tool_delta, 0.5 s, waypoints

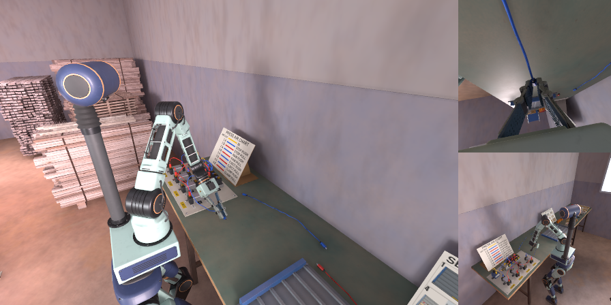R -47 749 838, 49 71 -51, 72 -1 69, 12. Base. Camera 818, -1 43 90, 100 2 0

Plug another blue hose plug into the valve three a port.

R483598339492561485488 B500500500
